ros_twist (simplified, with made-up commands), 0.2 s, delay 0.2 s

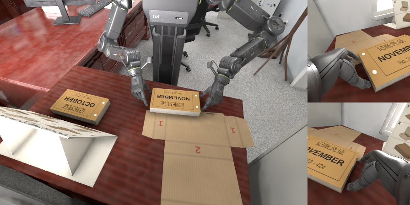R 484 -46 842, 5 47 -88, 100 1 6, 48, tips 13 -2 104, 12 81 105, 5 37 63, -8 34 55, -18 32 50. L 476 204 843, 9 -49 -86, -100 -5 -7, 48, tips 13 2 104, 13 -81 104, 5 -37 62, -8 -34 56, -18 -33 50. Base. Camera 977 53 1399, -64 -9 -76, -15 99 1

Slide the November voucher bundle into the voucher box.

right_twist: {linear: {x: 0.001, y: 0.012, z: 0.008}, angular: {x: 0.00, y: 0.00, z: 0.00}}
right_gripper: {position: 0.048}
right_thumb: {thumb_x: 0.000, thumb_y: 0.000, thumb_z: 0.000}
right_index: {index_x: 0.000, index_y: 0.000, index_z: 0.000}
right_middle: {middle_x: 0.000, middle_y: 0.000, middle_z: 0.000}
right_ring: {ring_x: 0.000, ring_y: 0.000, ring_z: 0.000}
right_little: {little_x: 0.000, little_y: 0.000, little_z: 0.000}
left_twist: {linear: {x: -0.001, y: -0.010, z: 0.006}, angular: {x: 0.00, y: 0.00, z: 0.00}}
left_gripper: {position: 0.048}
left_thumb: {thumb_x: 0.000, thumb_y: 0.000, thumb_z: 0.000}
left_index: {index_x: 0.000, index_y: 0.000, index_z: 0.000}
left_middle: {middle_x: 0.000, middle_y: 0.000, middle_z: 0.000}
left_ring: {ring_x: 0.000, ring_y: 0.000, ring_z: 0.000}
left_little: {little_x: 0.000, little_y: 0.000, little_z: 0.000}
cmd_vel: {linear: {x: 0.000, y: 0.000}, angular: {z: 0.00}}
